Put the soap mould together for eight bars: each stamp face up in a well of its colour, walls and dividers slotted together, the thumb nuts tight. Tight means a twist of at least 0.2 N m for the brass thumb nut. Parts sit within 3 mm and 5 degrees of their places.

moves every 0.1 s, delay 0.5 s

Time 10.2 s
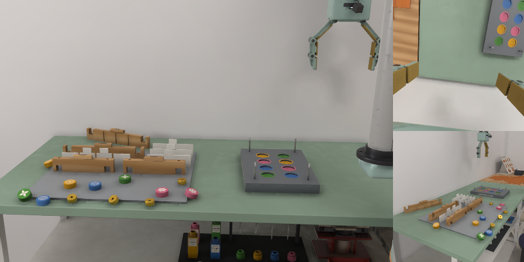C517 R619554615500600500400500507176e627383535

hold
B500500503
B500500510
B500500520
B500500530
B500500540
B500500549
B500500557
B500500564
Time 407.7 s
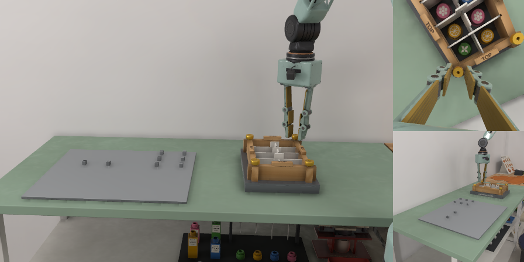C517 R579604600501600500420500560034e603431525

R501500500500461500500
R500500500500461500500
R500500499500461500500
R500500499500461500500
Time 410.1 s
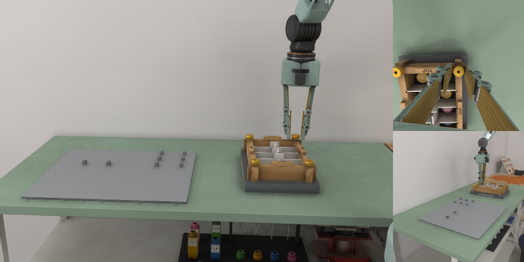C517 R580604600500600499599500486034e603431526

hold
hold
hold
hold
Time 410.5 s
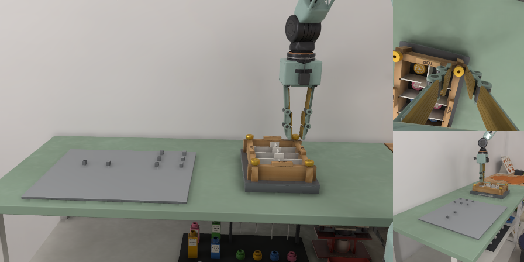C517 R580604600500600499600500504034e603431526

R500500500500517501500
R500500500501534501500
R500500500500539500500
R500500500500539500500
R500500500500540500500
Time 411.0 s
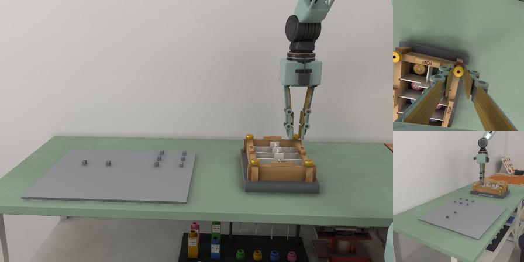C517 R580604600500600499600500504024e603431526

R500500500500540500500
R500500500500539500500
R500500500500539501500
R500500500500539500500
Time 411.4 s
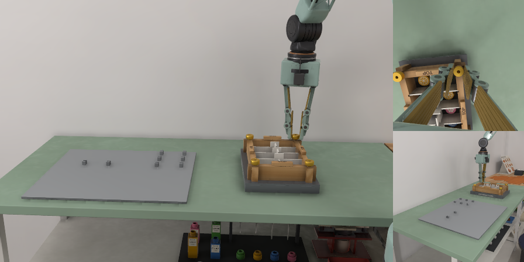C517 R580604600500600500593500464024e603430525

R501500500500539500500
R501500500500540500500
R501500500500540500500
R500500500500539500500
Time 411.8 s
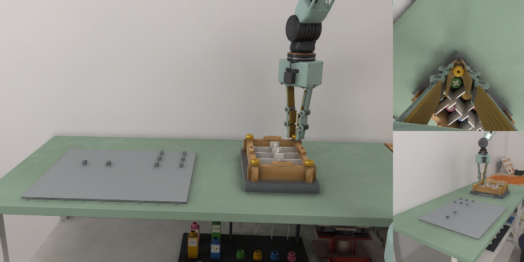C517 R580604600500600500556500417024e603430525

R501500499500539500500
R501500499500540500500
R501500499500540500500
R501500499499539500500
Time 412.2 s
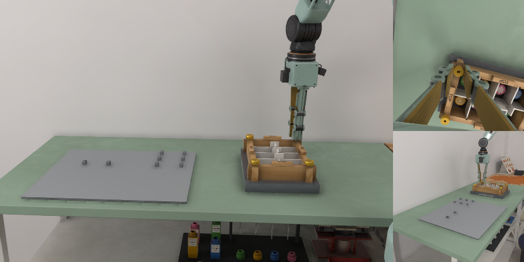C517 R580604600500600500498500400024e603430525

R500500499499539500500
R500500499500539500500
R500500499500539500500
R500500499500540500500
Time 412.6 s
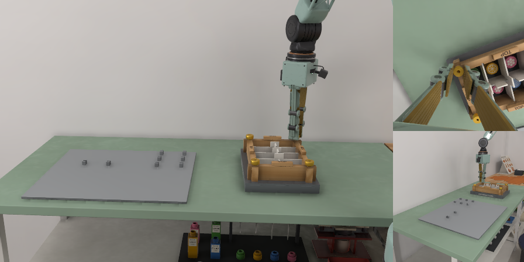C517 R580604600500600501441501419024e603430525

R500500499499540500500
R500500499499539500500
R500500499500539500500
R500500499500539500500
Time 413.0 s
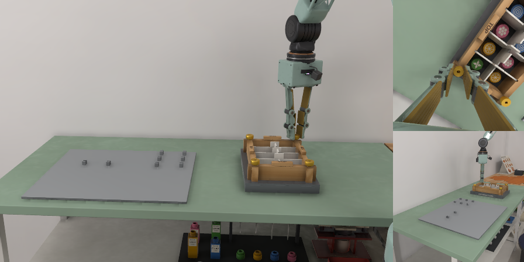C517 R580604600500600501406501467024e603430525

R500500499500539500500
R500500499499539501500
R500500499500540501500
R499500499500540500500
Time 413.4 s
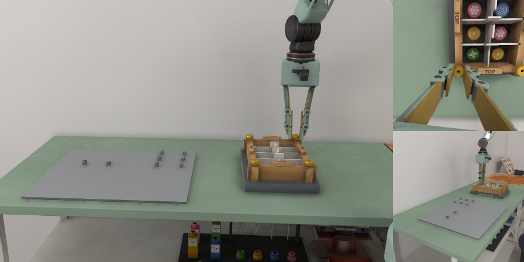C517 R580604600501600500404501527024e603431526

R499500499500539500500
R499500499500539501500
R499500499500539501500
R499500500500539500500
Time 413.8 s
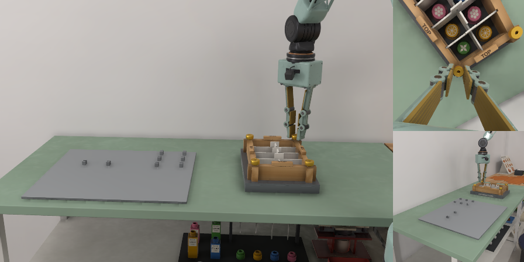C517 R580604600501600500436500577024e603431526

R499500500500540500500
R499500500500540501500
R499500500500539501500
R499500500500539500500
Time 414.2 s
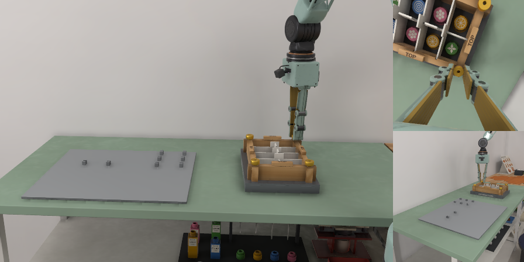C517 R580604600500600500492500600024e603431526

R499500500500534500510
R499500500500520501500
hold
hold
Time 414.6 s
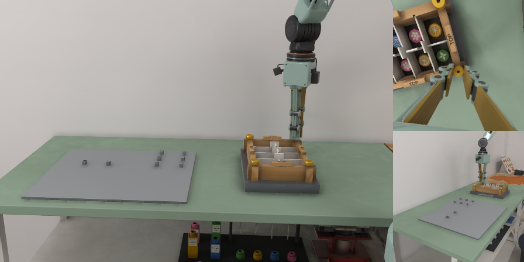C517 R580604600500600500551500586024e603431526

hold
hold
hold
hold
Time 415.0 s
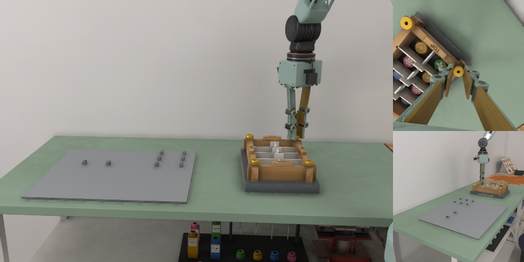C517 R580604600500600499585500553025e603431526

R500500500500483500500
R500500500500466500500
R500500500500460500500
R500500500500460500500
R500500500500461500500
R500500500500461500500
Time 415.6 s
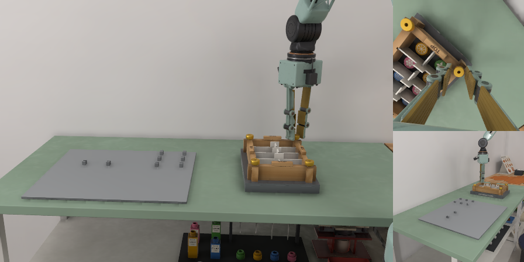C517 R580604600500600500585501553035e603431526

R500500500500460500500
R500500500500460500500
R500500500500461500500
R500500500500461500500
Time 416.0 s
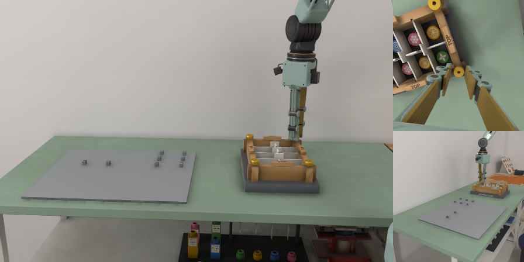C517 R580604600500600499543501590035e603431526

R500500500500461500500
R500500500500461500500
R501500500500461500500
R501500500500461500500
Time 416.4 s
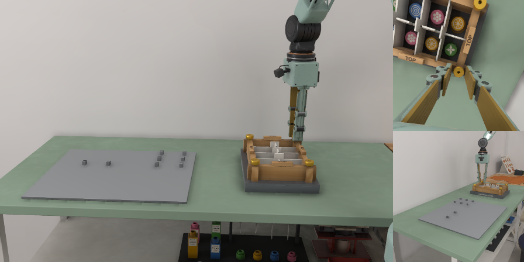C517 R580604600500600500484500599035e603431526

R500500500500460500500
R500500500500460500500
R500500500500461500500
R500500500500461500500
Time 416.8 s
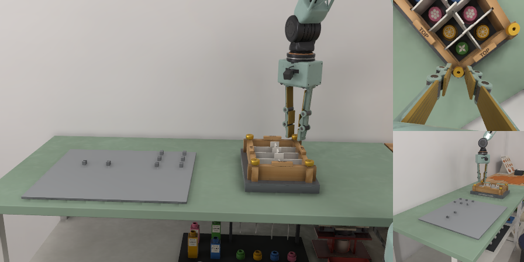C517 R580604600500600500430500572035e603431526

R500500500500461500500
R500500500500461500500
R500500500500461500500
R500500500500461500500
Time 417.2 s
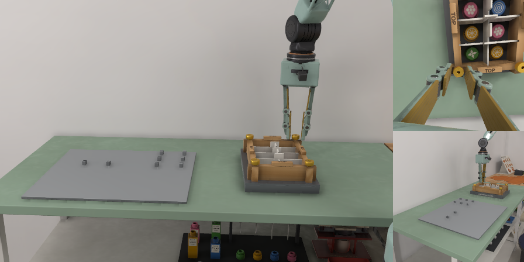C517 R580604600500600500402500519035e603431526

R500500500500460500500
R500500500500460500500
R500500500500461500500
R500500500500461500500
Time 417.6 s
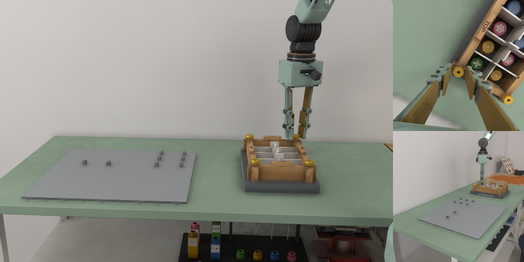C517 R580604600500600500409500459035e603431526

R500500500500461500500
R500500500500461500500
R500500500500461500500
R500500500500461500500
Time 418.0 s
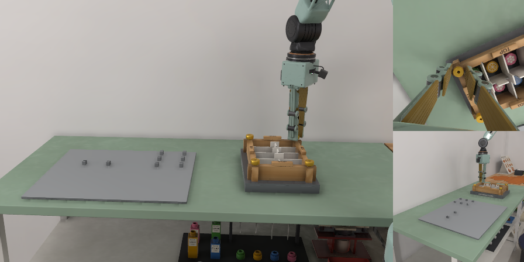C517 R580604600500600500449500414035e603431526

R500500500500460500500
R500500500500460500500
R500500500500461500500
R500500500500461500500
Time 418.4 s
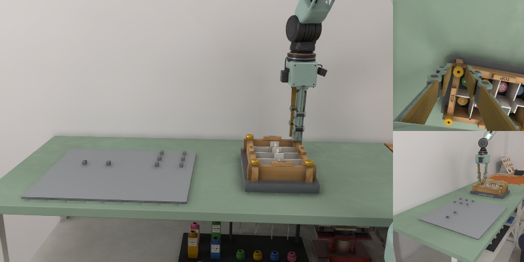C517 R580604600500600500506500400035e603431526

R500500500500461500500
R500500500500461501500
R500500500500461501500
R500500500500466500500
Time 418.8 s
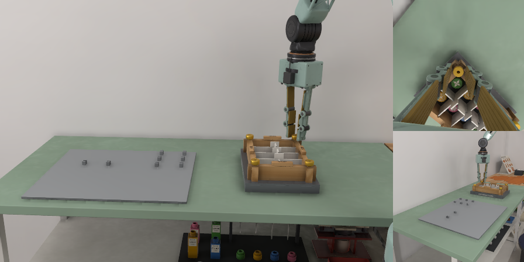C517 R580604600500600500563500422035e603431526

R500500500500480500500
hold
hold
R500500500500501500465
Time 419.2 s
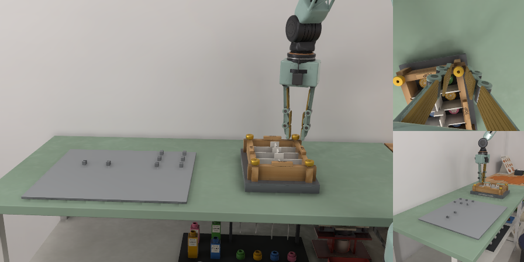C517 R580604600500600500596500472035e603431526

hold
hold
hold
hold
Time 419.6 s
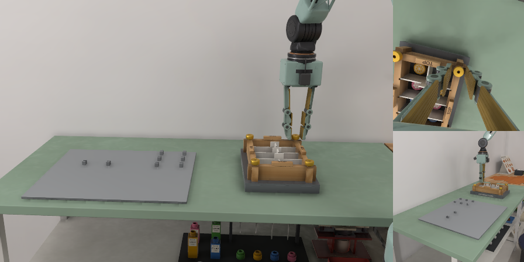C517 R580604600499600500600501504035e603431526

hold
R500500500500517500500
R500500500500534500500
R500500500500540500500
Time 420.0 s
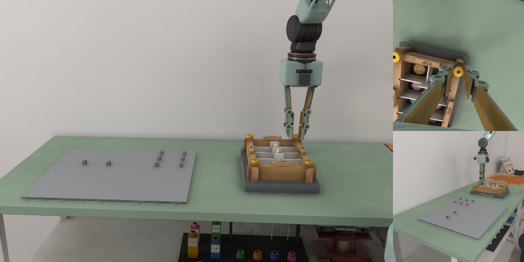C517 R580604600499600500600501504024e603431526

R500500500500539500500
R500500500500539500500
R500500500500539500500
R500500500500540500500
R500500500500540500500
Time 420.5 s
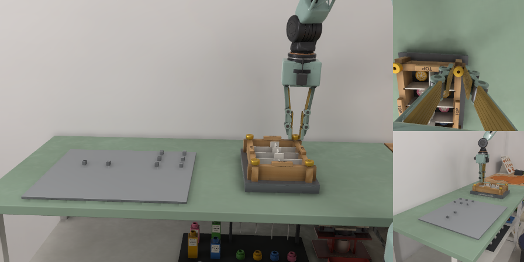C517 R580604600499600500598501478024e603431526

R500500500500540500500
R500500500500539500500
R500500500500539500500
R500500500500540500500
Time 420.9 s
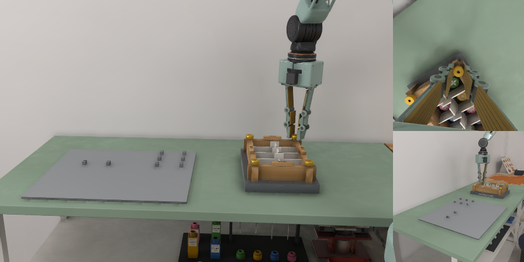C517 R580604600499600500568501426024e603430526

R500500500500540500500
R500500500500539500500
R500500500500539500500
R500500500500540500500
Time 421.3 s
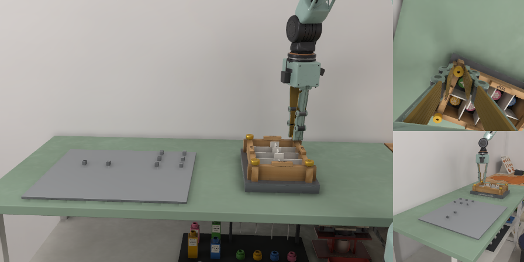C517 R580604600500600501513501401024e603430525

R500500499500540500500
R500500499500539500500
R500500499500539500500
R500500499500540500500
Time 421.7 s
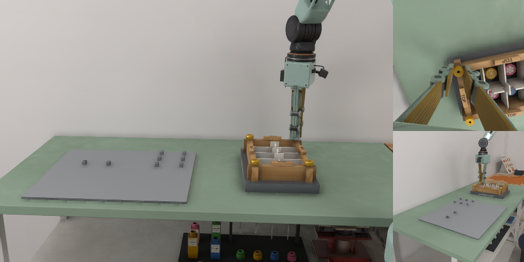C517 R580604600500600501454501411024e603430525

R500500499500540500500
R500500499500539500500
R500500499500539501500
R500501499500540501500
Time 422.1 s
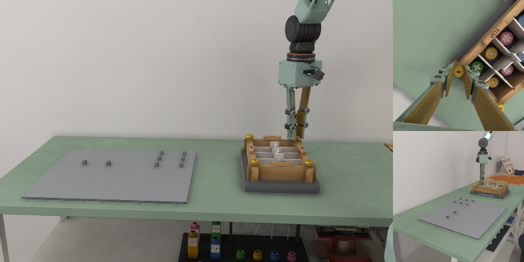C517 R580604600500600501411501454024e603431525

R500501499500539500500
R500500499499539500500
R500500499499540501500
R500500499500540501500
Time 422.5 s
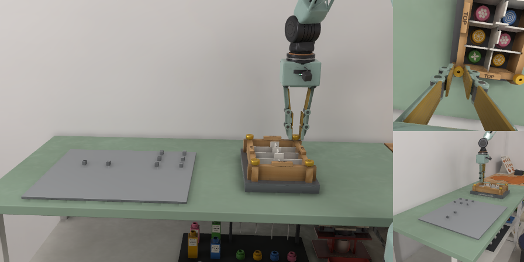C517 R580604600501600501401501513024e602431526

R500501499500539500500
R500501499500539500500
R500501499499539500500
R499501499499540500500
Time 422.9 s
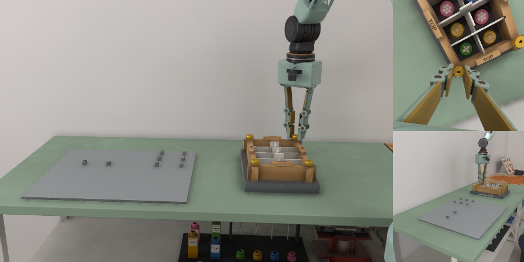C517 R580604600501600500426500568024e602431526

R500501500500540500500
R500501500500539501500
R500501500500539501500
R499501500500540500500
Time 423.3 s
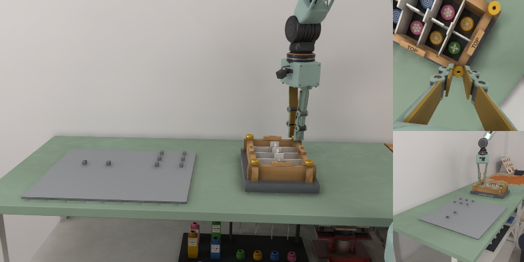C517 R580604600500600500478500598024e603431526

R499501500500540499500
R500501500500534500510
R500500500500519501500
hold
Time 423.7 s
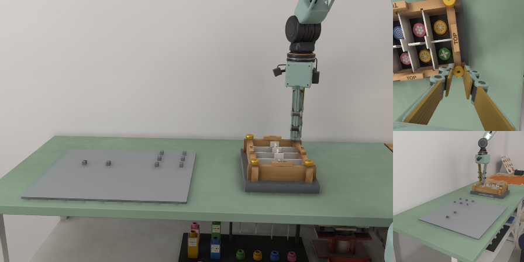C517 R580604600500600500538500592024e603431526

R500500500500500500500
hold
hold
R500500500500483500500
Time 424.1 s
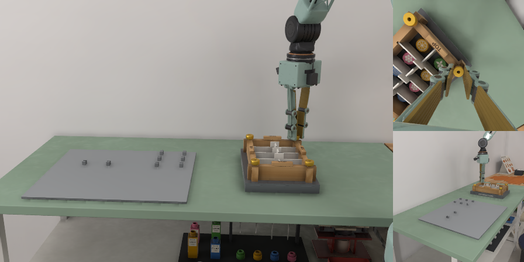C517 R580604600500600500583500556024e603431526

R499500500500466500500
R499500500500460500500
R500500500500460500500
R501500500500460500500
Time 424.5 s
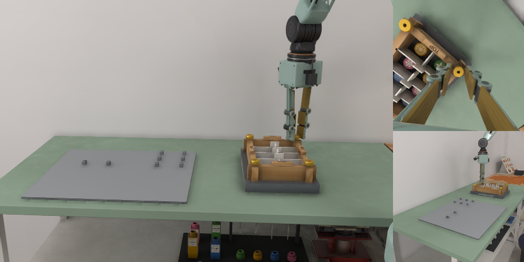C517 R580604600500600500585500552035e603431526

R500500500500461500500
R500500500500461500500
R500500500500460500500
R500500500500460500500
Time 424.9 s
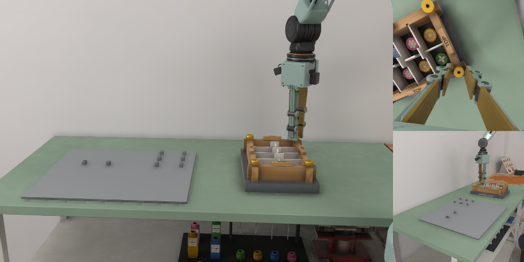C517 R580604600500600500551500586035e603431526

R500500500500461500500
R500500500500461500500
R500500500500461500500
R500500500500461500500
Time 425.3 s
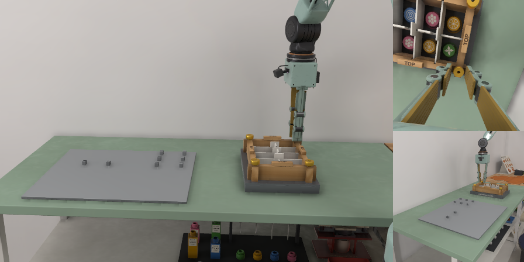C517 R580604600500600500493500600035e603431526

R500500500500461500500
R500500500500460500500
R500500500500460500500
R500500500500461500500
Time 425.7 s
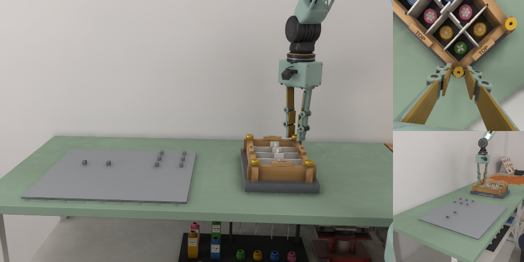C517 R580604600500600500437500577035e603431526

R500500500500461500500
R500500500500460500500
R500500500500460500500
R500500500500461500500
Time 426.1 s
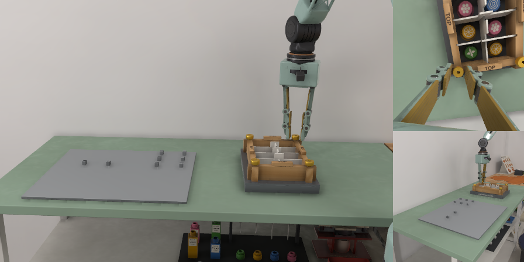C517 R580604600500600500404500527035e603431526

R500500500500461500500
R500499500500461500500
R500499500500461500500
R500500500500460500500
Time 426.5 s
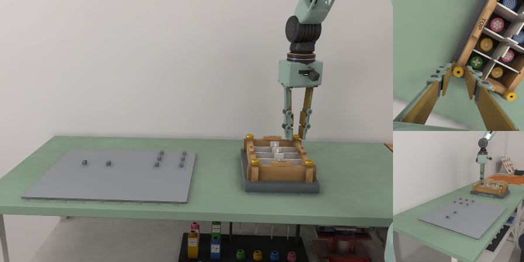C517 R580604600500600500406500467035e603431526

R500500500500460500500
R500500500500461500500
R500500500501461500500
R499500500501460500500
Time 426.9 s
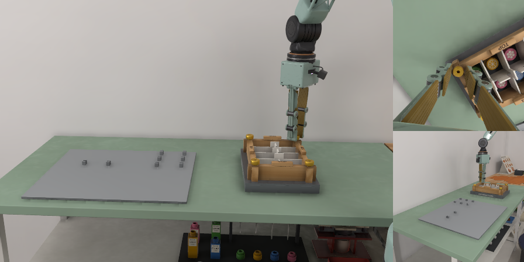C517 R580604600500600500441500419035e603431526

R499500500500460500500
R500500500500461500500
R501500500500461500500
R500499500500461500500
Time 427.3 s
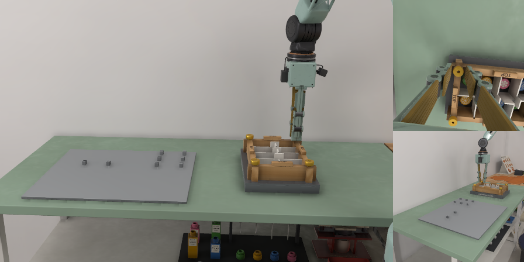C517 R580604600500600500498500400035e603431526

R500500500500461500500
R500500500500460500500
R500500500500460500500
R500500500500461500500
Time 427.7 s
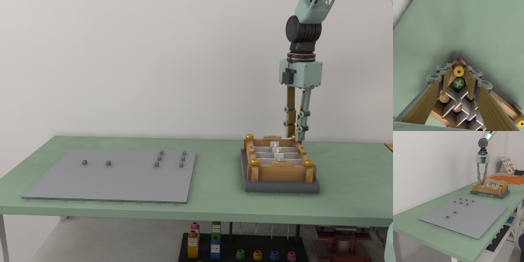C517 R579604600499600500556501417035e603431526

R500500500500466500500
R500500500500481500500
hold
R500500500500500500500
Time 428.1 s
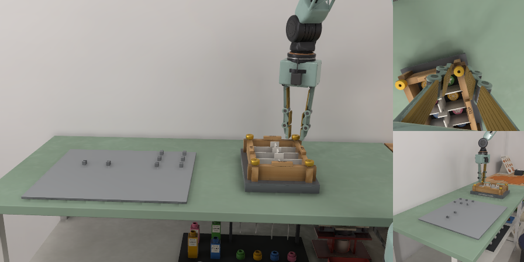C517 R579604600499600500594501465035e603431526

R500500500500500500465
hold
hold
hold
